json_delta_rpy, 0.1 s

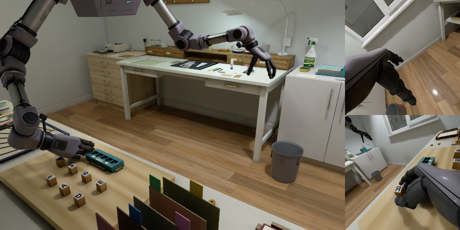R 221 -371 49, -24 75 -62, 95 31 0, 37, tips 15 21 124, 23 73 126, 5 74 126, -11 40 65, -27 38 59. L 592 425 208, 0 0 -100, -100 0 0, 96, tips 15 12 123, 26 -105 124, 5 -106 125, -16 -106 122, -40 -102 103. Base. Camera 1030 -847 530, -57 72 -38, 79 61 -3

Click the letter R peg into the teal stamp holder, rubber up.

{"right": {"position": {"x": 1.4, "y": -5.5, "z": 5.0}, "grip": 0.39, "index": {"index_x": -0.2, "index_y": -1.5, "index_z": 0.0}}}
